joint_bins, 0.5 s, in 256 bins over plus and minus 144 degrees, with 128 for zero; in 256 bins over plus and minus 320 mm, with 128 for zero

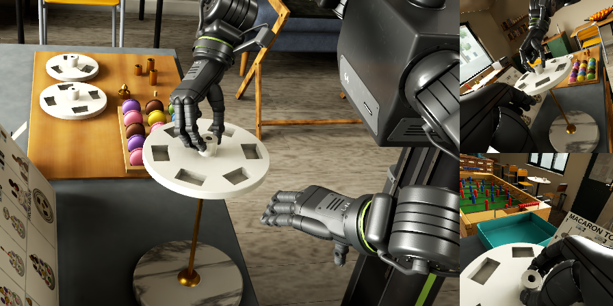R joints 103 11 -93 102 76 -47 80, 437 184 305, -24 42 -88, 86 51 1, 18, tips 13 24 104, 20 55 105, 6 55 105, -9 35 47, -18 35 43. L joints -49 69 69 114 128 -80 -34, 336 376 298, -3 -36 -93, -66 71 -25, 81, tips 13 10 103, 18 -89 104, 3 -90 105, -11 -90 102, -24 -88 86. Torso joints 775. Base. Camera 616 906 804, -24 -79 -57, -97 19 14

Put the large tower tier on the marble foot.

127 128 127 128 126 129 129 12 128 128 128 128 128 128 128 128 128 128 128 128 128 128 128 128 128 128 128 128 128 128 255 128 128 128 128 128 128 128 128 128 128 128 128 128 128 128 128 128 128 128
